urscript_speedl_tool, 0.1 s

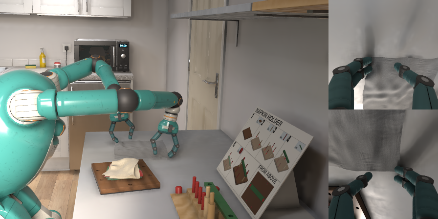R 9 535 1528, -18 98 -9, 97 19 17, 49, tips 0 -33 145, 12 33 147, -12 32 147. L -186 535 1731, 18 98 4, 97 -18 19, 49, tips 0 33 146, 12 -33 147, -12 -32 147. Base. Camera 559, 1 22 98, 100 -3 0

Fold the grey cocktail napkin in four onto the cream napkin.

speedl(in_tool([-0.006, -0.003, -0.043, 0.00, 0.00, 0.00]), a=5) # right
rq_move(155) # right
set_thumb([0.000, 0.000, 0.000]) # right
set_index([0.000, -0.012, 0.009]) # right
set_middle([0.000, 0.000, 0.000]) # right
speedl(in_tool([0.002, 0.012, -0.042, 0.00, 0.00, 0.00]), a=5) # left
rq_move(155) # left
set_thumb([0.000, 0.000, 0.000]) # left
set_index([0.000, 0.015, 0.001]) # left
set_middle([0.000, 0.000, 0.000]) # left
set_base([0.000, 0.000, 0.00])
